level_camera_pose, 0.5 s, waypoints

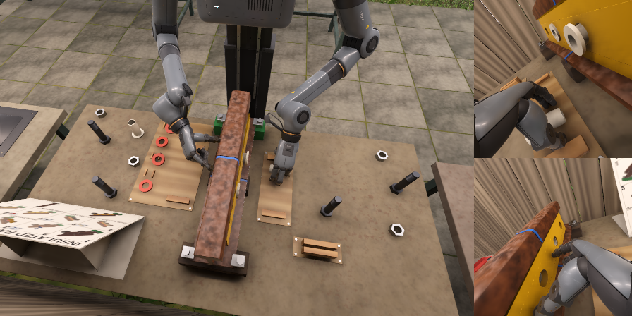R -73 681 418, 86 50 -10, -18 11 -98, 67, tips 17 -10 123, 29 103 124, 6 44 75, -13 40 67. L 141 778 414, -8 100 1, 16 0 99, 60, tips 17 -11 123, 27 -84 125, 6 -90 124, -13 -40 66. Base. Camera 795, 0 86 51, 100 0 0
R482670354586550490482511402067t500500500i500500500m500500500r500500500 L535694353492600501516500599060t500500500i500500500m500500500r500500500 B500500500

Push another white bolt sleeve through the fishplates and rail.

R484670354586550493485511402052t499500500i499490502m500500499r500499500 L540683353489599502516500599061t499503500m500505501
